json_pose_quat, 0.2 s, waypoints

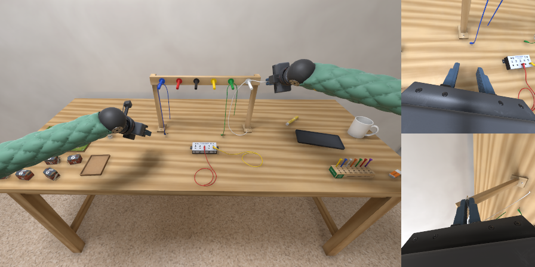R 992 -136 309, 80 32 -50, -45 -23 -86, 7. L 736 385 139, 66 -9 -74, -13 -99 0, 40. Camera 148 18 647, 77 15 -62, 19 -98 0
{"right": {"position": [0.992, -0.136, 0.309], "rotation": [0.405, -0.730, 0.468, -0.289], "gripper": 0.007}, "left": {"position": [0.736, 0.385, 0.139], "rotation": [0.025, 0.932, -0.061, 0.357], "gripper": 0.040}}

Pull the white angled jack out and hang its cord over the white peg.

{"right": {"position": [0.991, -0.133, 0.264], "rotation": [0.449, -0.635, 0.592, -0.212], "gripper": 0.000}}
